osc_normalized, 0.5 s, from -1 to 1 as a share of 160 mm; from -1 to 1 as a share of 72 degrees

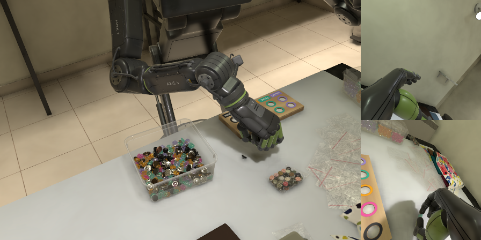R 521 -22 25, 0 -1 -100, 63 77 -1, 1, tips 18 34 106, 18 56 108, 6 44 67, -10 42 60, -21 40 54. L 544 132 389, 38 -92 -11, -91 -35 -22, 96, tips 15 12 123, 21 -106 124, 4 -106 125, -13 -107 122, -28 -104 102. Camera 1066 -311 602, -77 15 -62, 26 96 -9

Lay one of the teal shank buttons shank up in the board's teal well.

[-0.237, 0.239, 0.047, 0.132, -0.065, 0.079, 1.00, 0.000, 0.000, 0.000, 0.000, 0.000, 0.000, 0.000, 0.000, 0.000, 0.000, 0.000, 0.000, 0.000, 0.000, 0.000, -0.002, -0.001, 0.001, 0.000, 0.000, 0.000, -1.00, 0.000, 0.000, 0.000, 0.000, 0.000, 0.000, 0.000, 0.000, 0.000, 0.000, 0.000, 0.000, 0.000, 0.000, 0.000]
